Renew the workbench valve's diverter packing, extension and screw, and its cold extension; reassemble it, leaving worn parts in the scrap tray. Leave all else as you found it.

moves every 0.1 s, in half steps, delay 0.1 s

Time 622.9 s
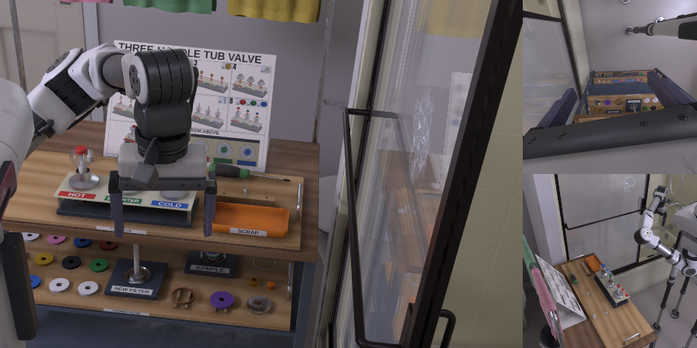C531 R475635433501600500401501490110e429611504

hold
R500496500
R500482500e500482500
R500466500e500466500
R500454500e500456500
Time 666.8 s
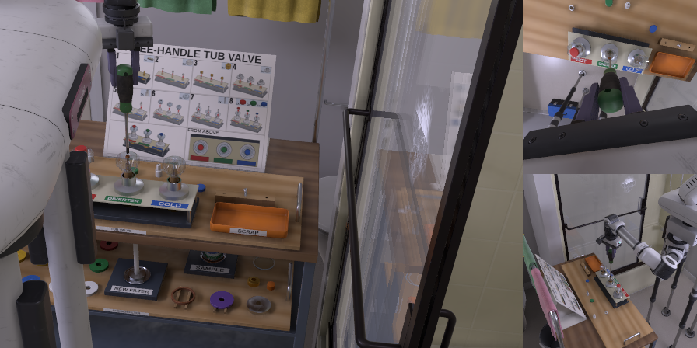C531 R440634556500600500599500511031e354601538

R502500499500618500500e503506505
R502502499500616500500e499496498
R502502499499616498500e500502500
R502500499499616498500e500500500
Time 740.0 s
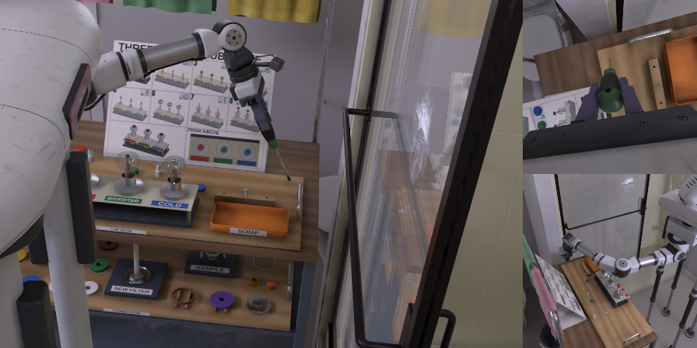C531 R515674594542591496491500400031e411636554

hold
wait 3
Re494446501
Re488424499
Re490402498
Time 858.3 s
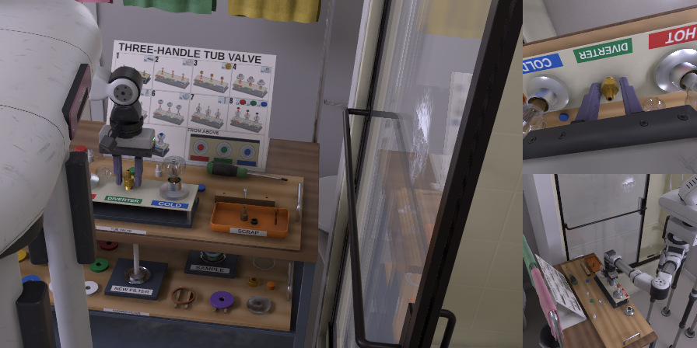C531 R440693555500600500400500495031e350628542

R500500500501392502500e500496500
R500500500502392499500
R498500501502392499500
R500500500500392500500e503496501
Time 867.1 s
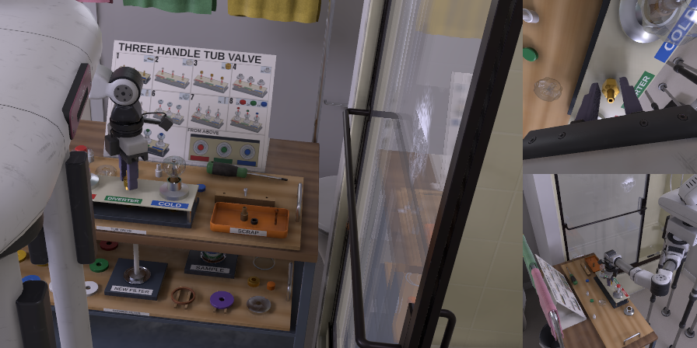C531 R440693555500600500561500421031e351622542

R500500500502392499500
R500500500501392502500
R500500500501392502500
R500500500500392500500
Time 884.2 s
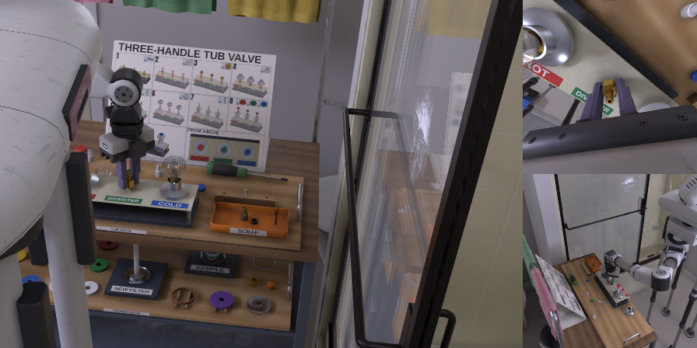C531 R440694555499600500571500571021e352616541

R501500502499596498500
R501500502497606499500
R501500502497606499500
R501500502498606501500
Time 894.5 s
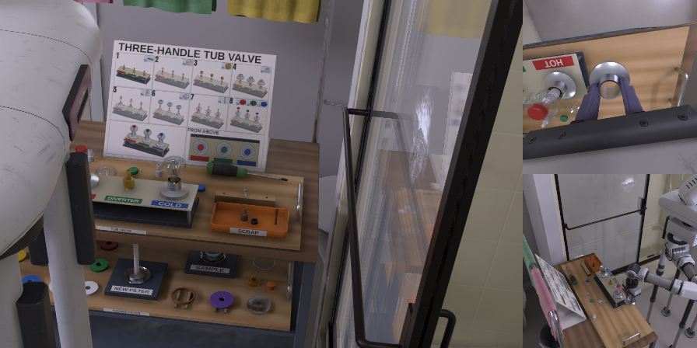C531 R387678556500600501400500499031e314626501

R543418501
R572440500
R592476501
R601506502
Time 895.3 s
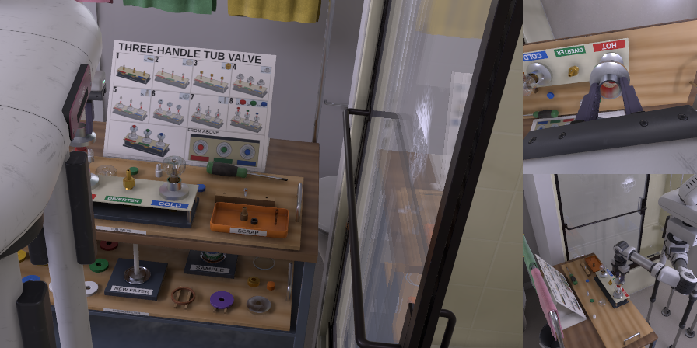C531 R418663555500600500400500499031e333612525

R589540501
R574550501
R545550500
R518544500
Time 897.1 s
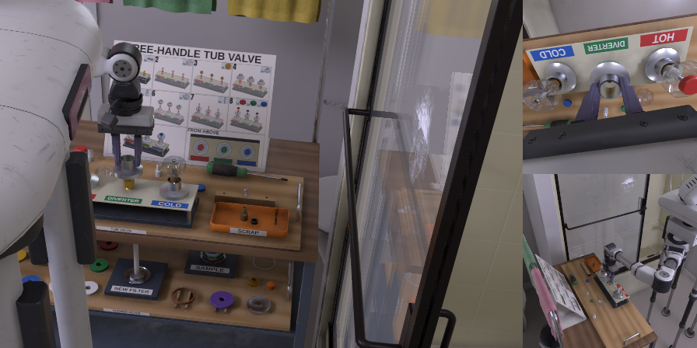C531 R440681555500600500400500499031e350618540

R500510500
R500512500
R500512500
R500510500
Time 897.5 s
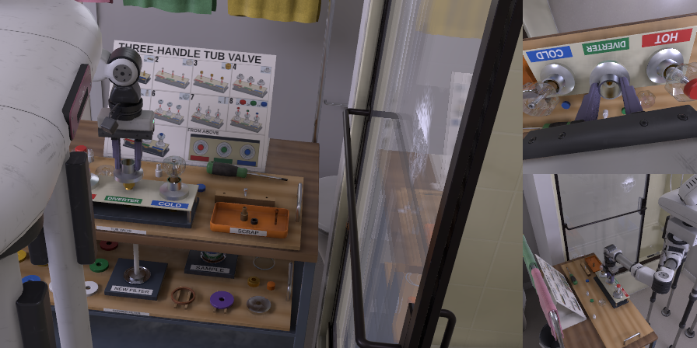C531 R440683555500600500400500499031e350619541

R500510500
R500512500
R500512500
R500510500
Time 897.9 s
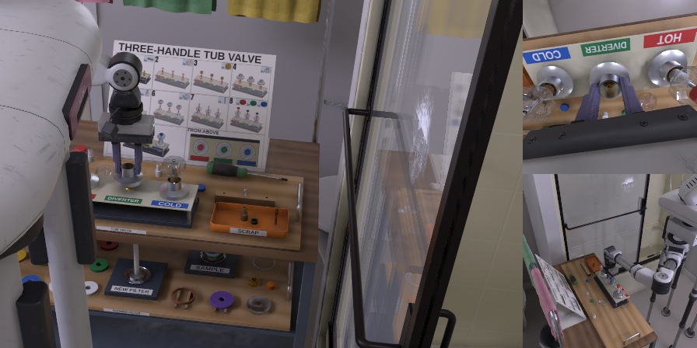C531 R440686555500600500400500499031e350620541

R500510500
R500512500
R500512500
R500510500
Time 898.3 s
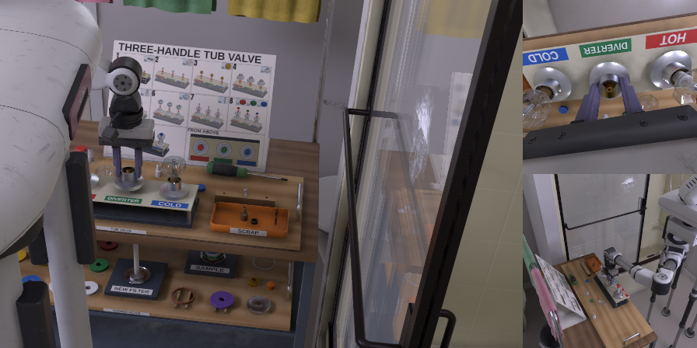C531 R440688555500600500400500499031e350621541

R500510500
R500512500
R500510500
R500506500
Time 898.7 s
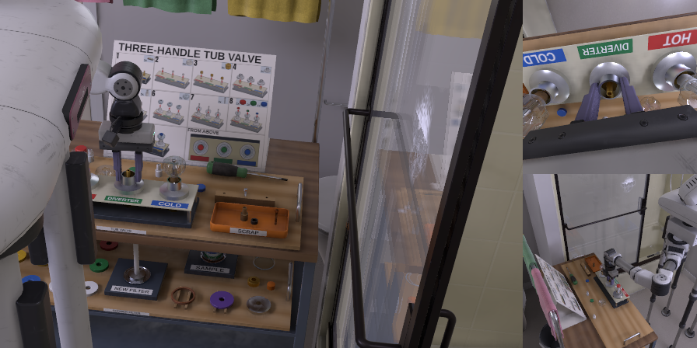C531 R440691555500600500400500499031e350623541

R500500500
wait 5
R500500500500500500510
hold
hold
hold
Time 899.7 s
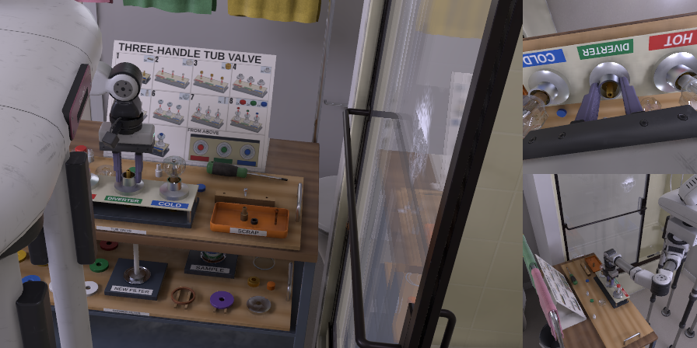C531 R440691555500600500400500499031e350623541

hold
hold
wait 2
R500476500
R500450500
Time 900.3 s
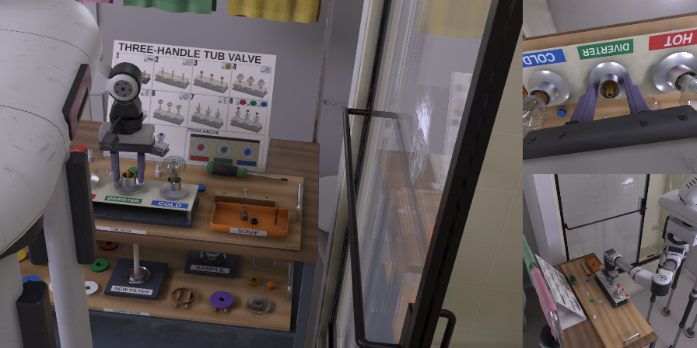C531 R440691555500600500400500499041e350623541

R496426502
R495414507
R481424529
R466448553500500500497
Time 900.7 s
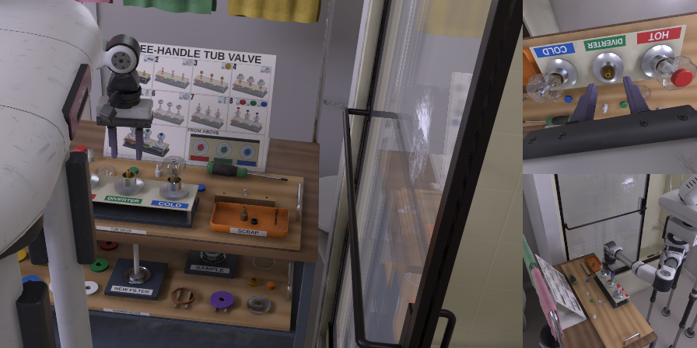C531 R439674557500600500400500499041e349616540

R454490569
R450524576
R451542578
R452546575
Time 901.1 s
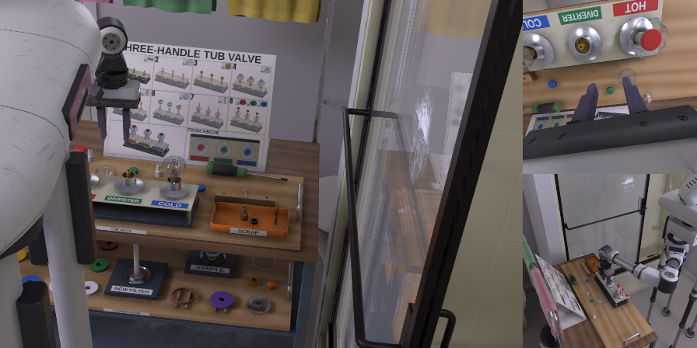C531 R428675574500600500400500499038e345618537

R452548575
R450548576503500501497
R452546575
R451546573500500500500
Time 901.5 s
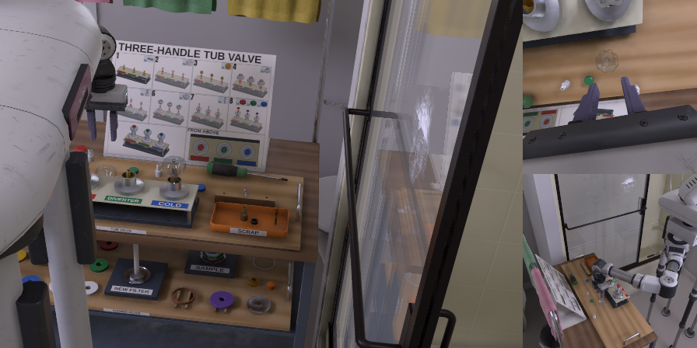C531 R419684588500600500400500499035e343622537

R453544572
R457540566
R467532552
R477522536
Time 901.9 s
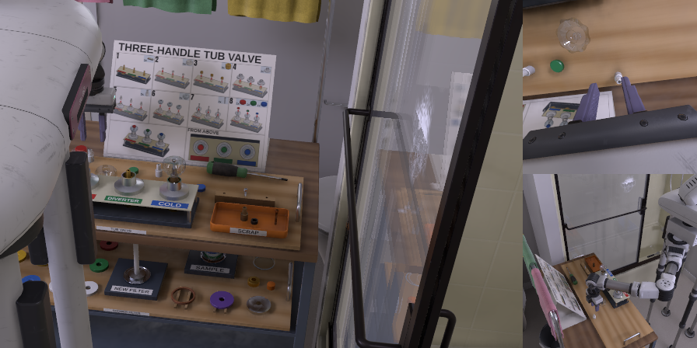C531 R409694603500600499400500499035e345628539

R489510519
R496504506502500499500
hold
hold
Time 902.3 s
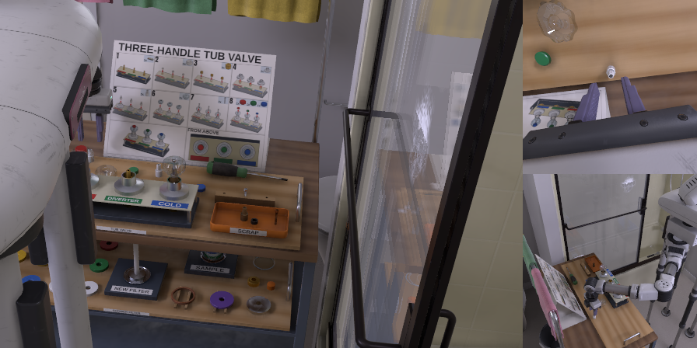C531 R407696607500600500400500499035e346630539

hold
R498516496
R495534494
R496544495
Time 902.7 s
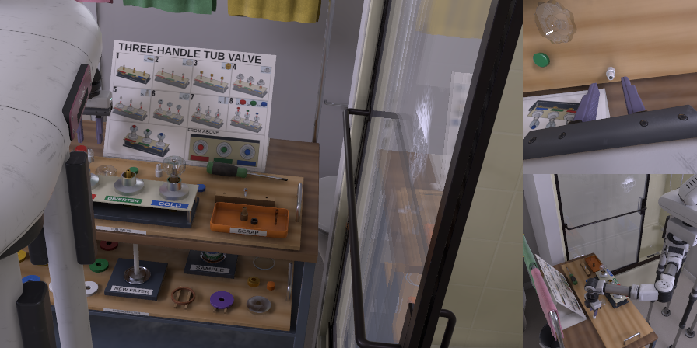C531 R406699606500600500400500499035e345632539

R499544498
R501538497
R500530500
R500516500
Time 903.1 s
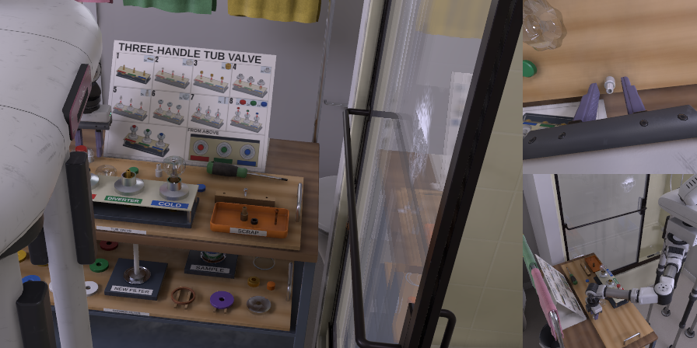C531 R406707606500600500400500499035e345635539

R500506500
hold
R500500500500500500477
hold
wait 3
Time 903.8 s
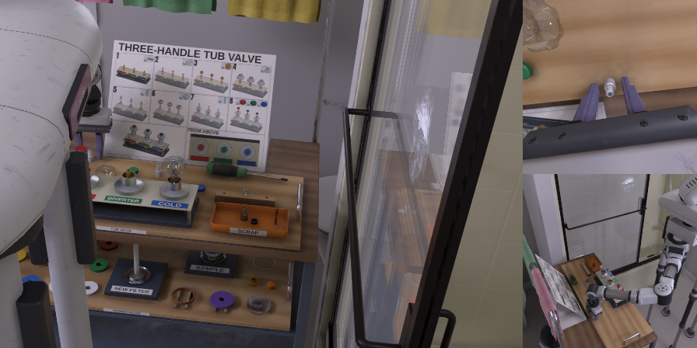C531 R406708606500600500400500499035e345636539

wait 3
R500500500500500500495
hold
hold
R505476491
R514454480
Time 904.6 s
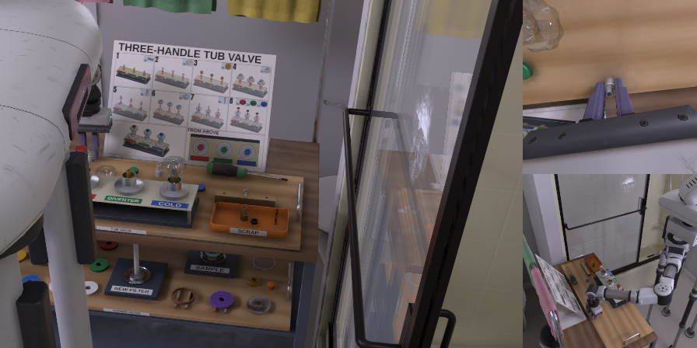C531 R406708606500600500400500499016e345636539

R531446454
R547450432
R554454420
R557456416498500501500
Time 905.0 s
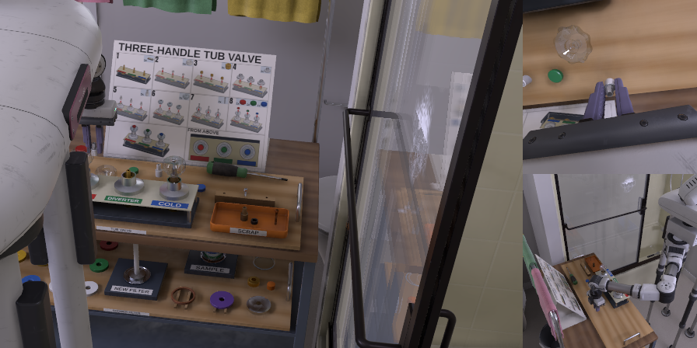C531 R412698596500600501400500499016e343630537

R557458416
R557458416
R557456416
R557456416
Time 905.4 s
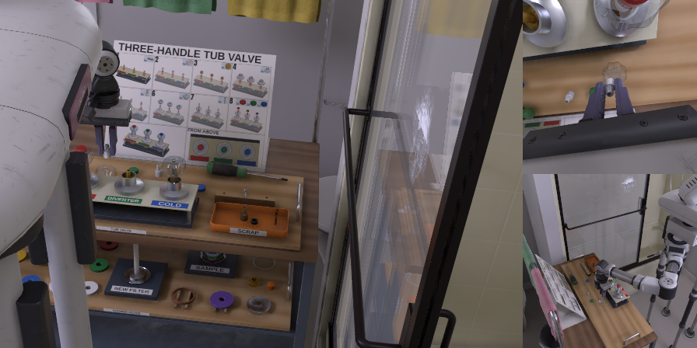C531 R426687576500600501400500499016e344622537

R556458419e521480512
R552460425
R540468440
R528478457
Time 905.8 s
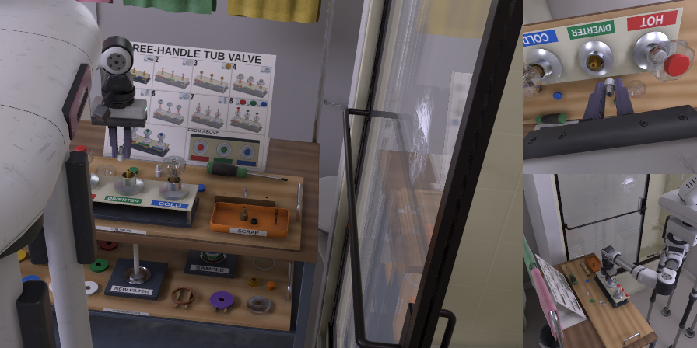C531 R437678559500600501400500499016e348618539

R516490479
R505498493500500500500
hold
hold
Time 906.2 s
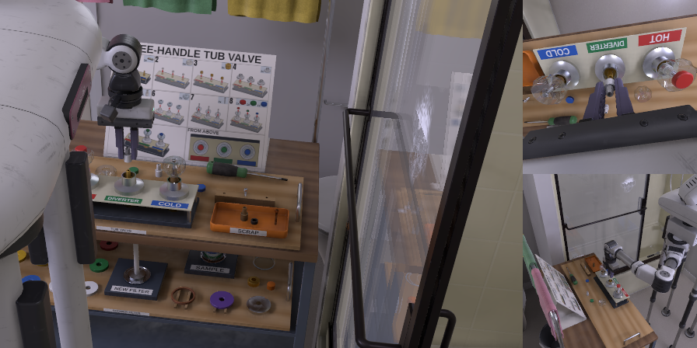C531 R440676555500600500400500499016e350617540

hold
R501502502
R501508502
R501510502
R499512503
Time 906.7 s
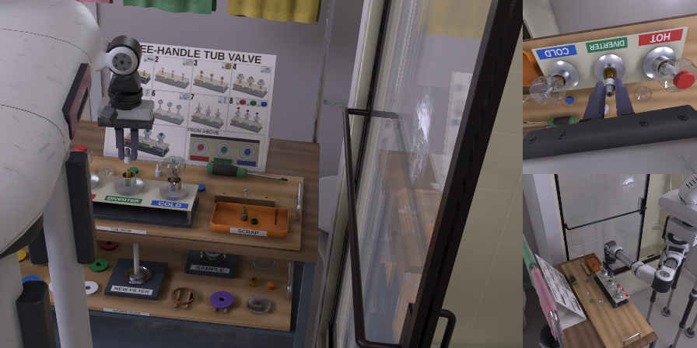C531 R440677555500600500400500499016e350617540

R498512501
R498512501
R500512500
R500512500
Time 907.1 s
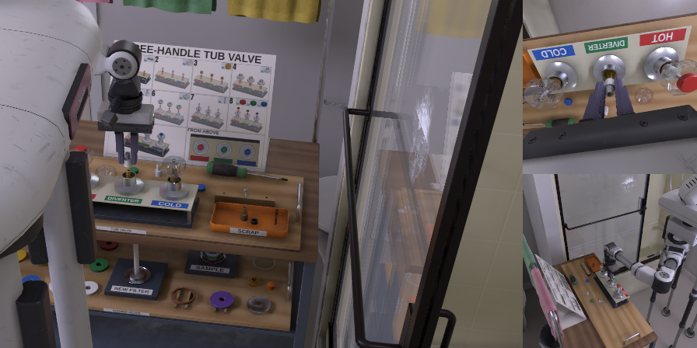C531 R440680555500600500400500499016e350618540

R500510500
R500510500
R500512500
R500512500
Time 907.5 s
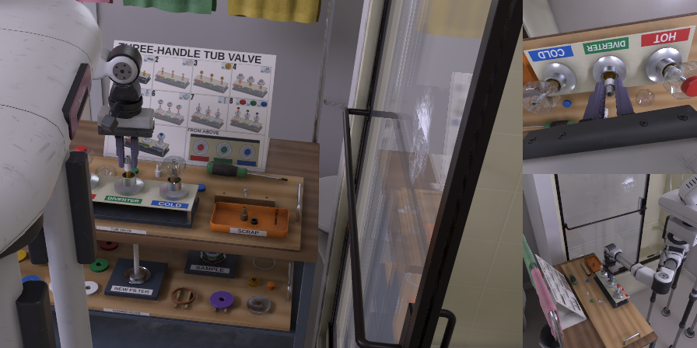C531 R440682555500600500400500499016e350619541

R500512500
R500512500
R501512502
R501512502
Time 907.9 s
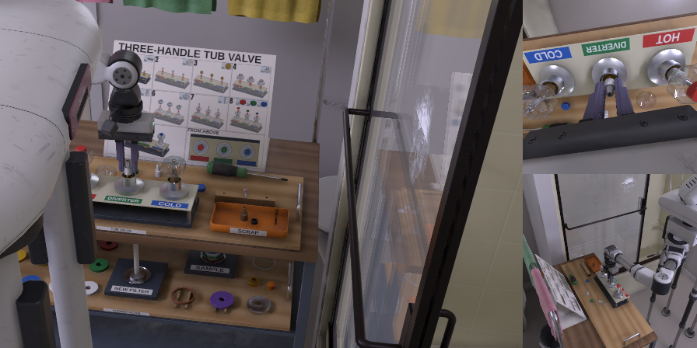C531 R440685555500600500400500499016e350620541

R501512502
R501510502
R499506503
hold
hold
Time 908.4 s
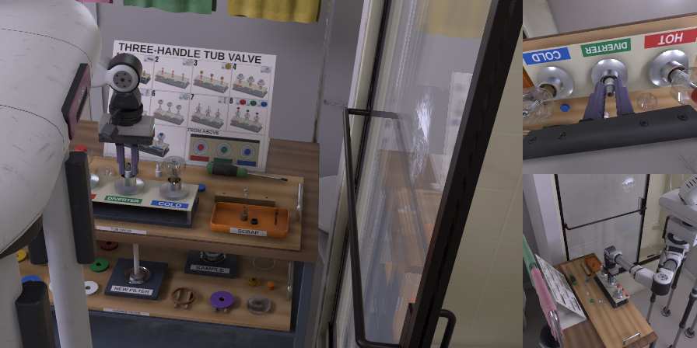C531 R440686555500600500400500499016e350621541

R501502502
hold
hold
hold
R500500500
hold
hold
hold
R500500500500500500510
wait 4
